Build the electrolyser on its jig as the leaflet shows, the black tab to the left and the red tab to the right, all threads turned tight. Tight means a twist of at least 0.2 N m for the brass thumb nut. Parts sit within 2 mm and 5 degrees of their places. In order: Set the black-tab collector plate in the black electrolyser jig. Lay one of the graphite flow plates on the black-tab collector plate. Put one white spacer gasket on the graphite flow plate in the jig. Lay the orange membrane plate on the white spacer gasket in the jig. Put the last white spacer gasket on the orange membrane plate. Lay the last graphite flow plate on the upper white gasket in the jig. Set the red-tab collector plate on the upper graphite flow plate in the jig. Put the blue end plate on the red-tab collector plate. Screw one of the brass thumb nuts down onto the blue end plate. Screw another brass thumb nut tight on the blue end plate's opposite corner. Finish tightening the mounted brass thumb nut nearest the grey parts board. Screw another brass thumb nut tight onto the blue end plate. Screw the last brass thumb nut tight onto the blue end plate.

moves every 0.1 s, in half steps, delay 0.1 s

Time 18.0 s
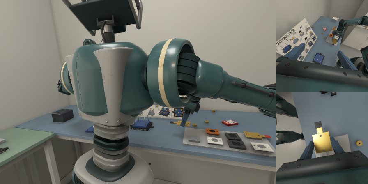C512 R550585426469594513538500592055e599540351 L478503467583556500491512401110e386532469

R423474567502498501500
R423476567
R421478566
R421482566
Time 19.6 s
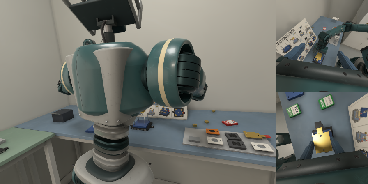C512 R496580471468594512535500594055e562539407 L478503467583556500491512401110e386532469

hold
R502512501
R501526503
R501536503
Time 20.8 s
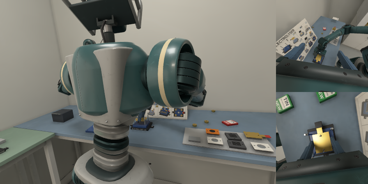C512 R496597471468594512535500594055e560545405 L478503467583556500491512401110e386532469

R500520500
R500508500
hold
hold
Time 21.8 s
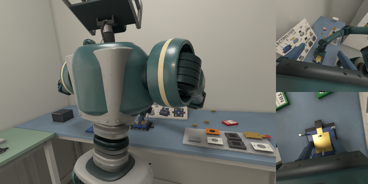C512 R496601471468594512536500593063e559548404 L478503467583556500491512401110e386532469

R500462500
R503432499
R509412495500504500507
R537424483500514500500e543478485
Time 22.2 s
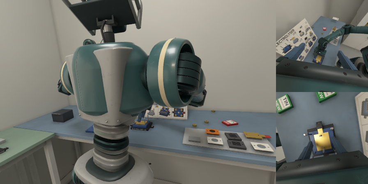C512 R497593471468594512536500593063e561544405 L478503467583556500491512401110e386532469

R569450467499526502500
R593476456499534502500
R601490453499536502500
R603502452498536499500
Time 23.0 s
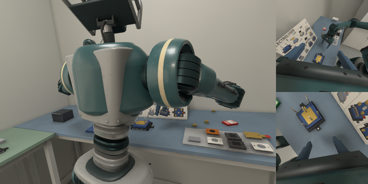C512 R531582456476594525572500570070e587542382 L478503467583556500491512401110e386532469

R604512455499536502500
R604512455500536500500
R604510455500538500500
R602512454498538499500
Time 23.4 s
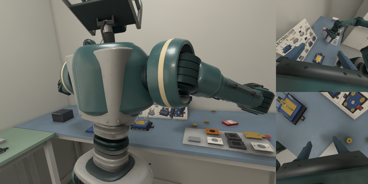C512 R553584447483594531588500548070e596542363 L478503467583556500491512401110e386532469

R604512455498538499500
R603512452500538500500
R602512450500538500500
R600514446500536500500
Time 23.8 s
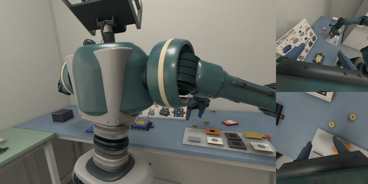C512 R574587437492594534598500522070e599539346 L478503467583556500491512401110e386532469

R600516446500536500500
R599518443500538500500
R600518442500538500500
R595518442500536500500
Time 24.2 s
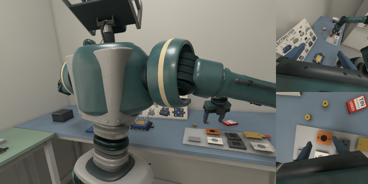C512 R595590425501594535600500496070e600535331 L478503467583556500491512401110e386532469

R588520447500534500500
R560526464498524499500
R526530484
R504522495500502500500
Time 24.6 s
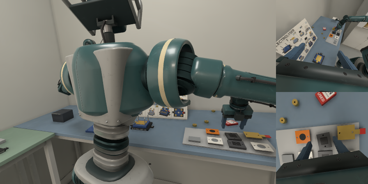C512 R612594415509594533596501473070e599532323 L478503466583556500491512401110e386532469

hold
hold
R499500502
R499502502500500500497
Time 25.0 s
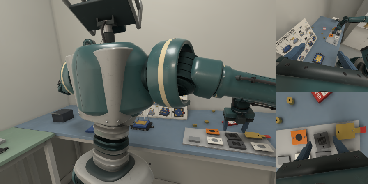C512 R613597414509594533596501472070e598533322 L478503466583556500491512401110e386532469

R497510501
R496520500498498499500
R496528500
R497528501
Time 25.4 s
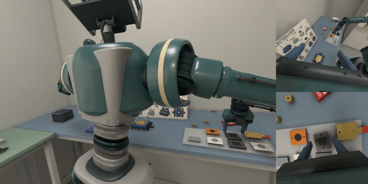C512 R612600414509594533596500473067e598534323 L478503466583556500491512401110e386532469

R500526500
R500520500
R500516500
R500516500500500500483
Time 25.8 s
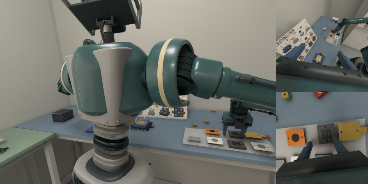C512 R612603414510594533596499473067e598535324 L477503466583556500491512401110e386532469

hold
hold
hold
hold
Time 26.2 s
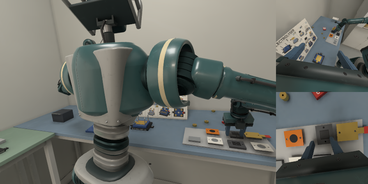C512 R614603414512594533596497472051e598535323 L478503466583556500491512401110e386532469

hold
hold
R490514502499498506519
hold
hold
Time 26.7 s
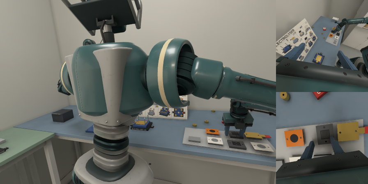C512 R613603414512594533596498473058e598535323 L478503466583556500491512401110e386532469

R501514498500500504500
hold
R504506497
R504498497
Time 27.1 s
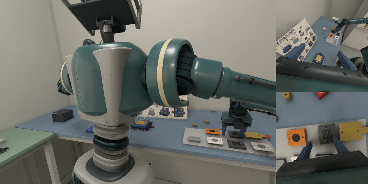C512 R612603415511594533596499473069e598536324 L477503466583556500491512401110e386532469

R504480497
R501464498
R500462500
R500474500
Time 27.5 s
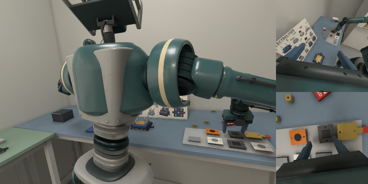C512 R612598414510594533596500473070e598534323 L478503466583556500491512401110e386532469

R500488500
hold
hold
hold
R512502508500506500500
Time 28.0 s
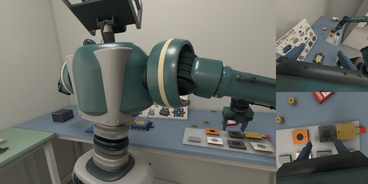C512 R612596414510594533596500473070e598533322 L478503467583556500491512401110e386532469

R525504517500510500500
R532506522500512500500
R528504520500512500500
R518502513500508500500
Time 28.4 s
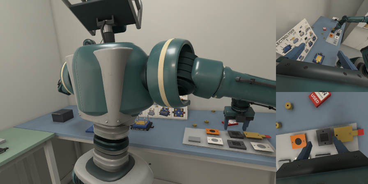C512 R616597417511594532595500467070e599535326 L478503467583556500491512401110e386532469

hold
hold
hold
R498512499500500500492
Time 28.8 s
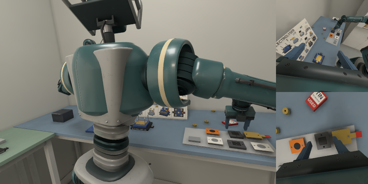C512 R618597419512594532593500464070e599536328 L478503467583556500491512401110e386532469

R498524499
R498530499
R500528500
R500526500
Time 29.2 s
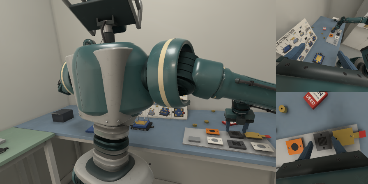C512 R618602419512594532593500464062e599537328 L478503467583556500491512401110e386532469

R500522500
R498520499500500500500
R500516500499500502488
R502502501
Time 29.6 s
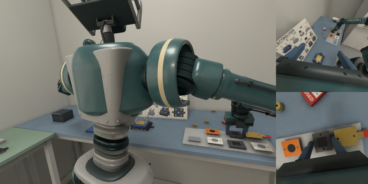C512 R618605419513594532593499464062e598538328 L478503467583556500491512401110e386532469

hold
hold
hold
hold
R497482501
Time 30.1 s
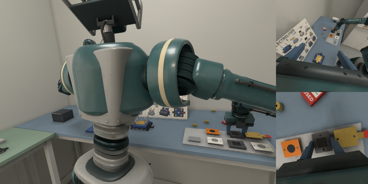C512 R618605419512594532593500464055e598539329 L478503467583556500491512401110e386532469

R491466505500496500500
R462458519500486500500
R428460534500474500500e505494518
R407462546500464500500e506498529
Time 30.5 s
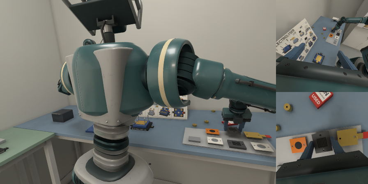C512 R613599421510594533595500470055e599537329 L478503466583556500491512401110e386532469

R399468547500462500500e504504538
R397472548500460500500
R397472548500460500500
R399474547500460500500
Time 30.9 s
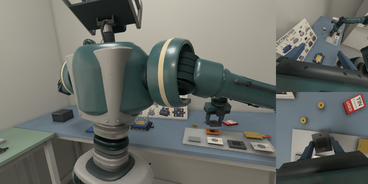C512 R592592431501594534600499497055e599538336 L478503467583556500491512401110e386532469

R398476546500462500500
R396480545500462500500
R396482545500462500500
R396482545499462502500
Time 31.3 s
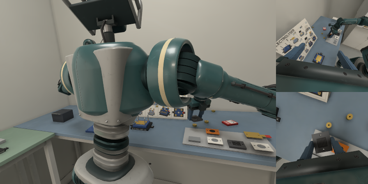C512 R571587441492594533597499525055e598541349 L478503467583556500491512401110e386532469

R396482545499462502500
R396482545500460500500
R396484545502460501500
R396484545502462501500
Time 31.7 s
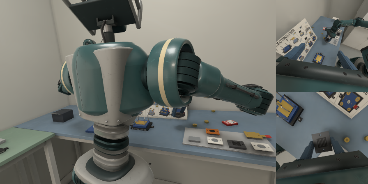C512 R549584450483594529586500551055e594543366 L478503467583556500491512401110e386532469

R397484543500462500500
R397482543500462500500
R397486543500462500500
R397490543502462501500
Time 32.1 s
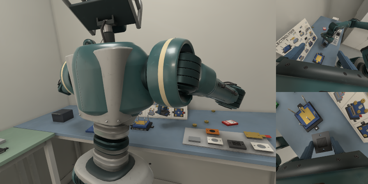C512 R527580459475594523569500573055e585543384 L478503467583556500491512401110e386532469

R396494540502462501500
R397496539502462501500
R402502537501464498500
R425516530501472498500
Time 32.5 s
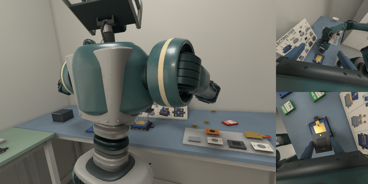C512 R506579468469594516546500589055e571541400 L478503467583556500491512401110e386532469

R453530519502482501500
R480536508
R495534502
R500520500
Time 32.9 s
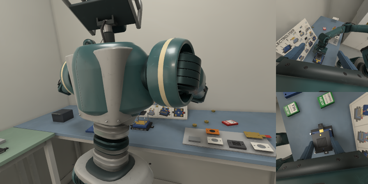C512 R497585471468594513535500594055e562541406 L478503467583556500491512401110e386532469

R500508500
hold
hold
R500506500
R500512500
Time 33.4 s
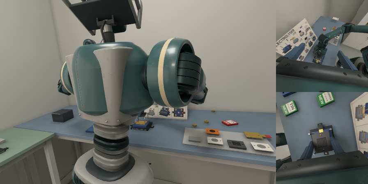C512 R497587471468594513536500593055e561543406 L478503467583556500491512401110e386532469

R502516501
R502518501
R502524501
R500530500
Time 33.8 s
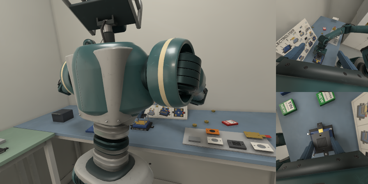C512 R497590471468594513536500593055e561544405 L478503467583556500491512401110e386532469

R500538500
R500538500
R500530500
R500518500
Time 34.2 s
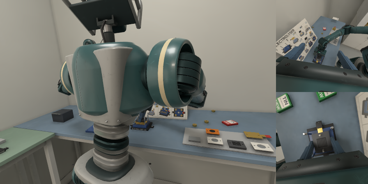C512 R497597471468594513536500593055e560547404 L478503467583556500491512401110e386532469

R500508500
hold
hold
hold
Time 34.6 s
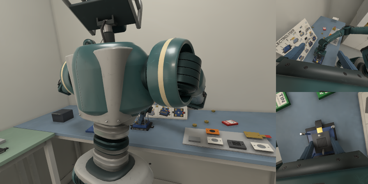C512 R497600471468594513536500593055e560548404 L478503467583556500491512401110e386532469

R500500500498500499510
R500500500498500499508
hold
hold
R502492501
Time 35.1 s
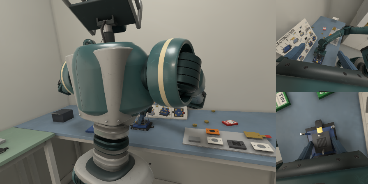C512 R497600471468594512536500593063e559548404 L478503467583556500491512401110e386532469

R500476500
R500450500
R501424498
R514420489500508500515
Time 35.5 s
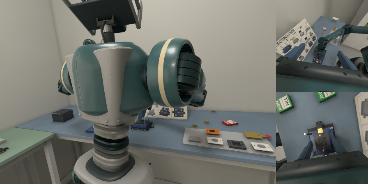C512 R497593471468594512536500593063e560546405 L478503467583556500491512401110e386532469

R536442471500520500500
R556470454500530500500
R566490447500536500500
R567502448499536502500
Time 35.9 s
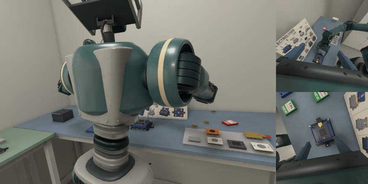C512 R505582465471594518550499587078e569541401 L478503467583556500491512401110e386532469

R567506448497536501500
R569506449498536499500
R569506449500538500500
R569508449500538500500e543514425
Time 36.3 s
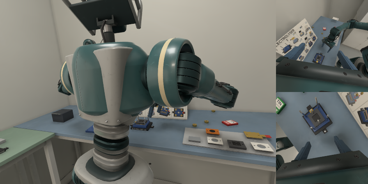C512 R520583454476594525571499570078e582543388 L478503467583556500491512401110e386532469

R570508447497536501500
R572508448497536501500
R571508450500536500500
R569508449500538500500
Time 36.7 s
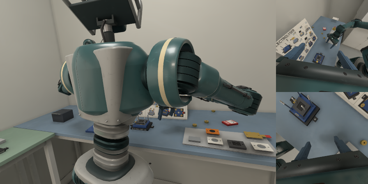C512 R535585443483594530587500549078e591545372 L478503467583556500491512401110e386532468

R569508449498538499500
R572508448498536499500
R572508448500536500500
R572508448500538500500
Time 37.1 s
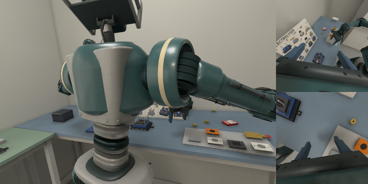C512 R550586432492594533597500524078e596544355 L478503467583556500491512401110e386532468

R571510450498538499500
R573510451498536499500
R571510450500536500500
R572510448500538500500
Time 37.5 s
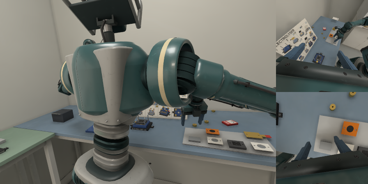C512 R565588422501594534600500497078e599541339 L478503467583556500491512401110e386532468

R574512449500538500500
R573512451500536500500
R568514451500534500500
R554520462500528500500
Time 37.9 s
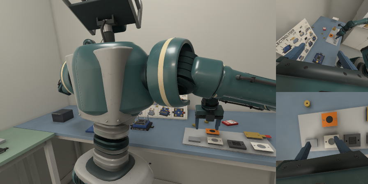C512 R580590411510594533596500471078e598534324 L478503467583556500491512401110e386532468

R530528479500516500500
R510528494
hold
hold
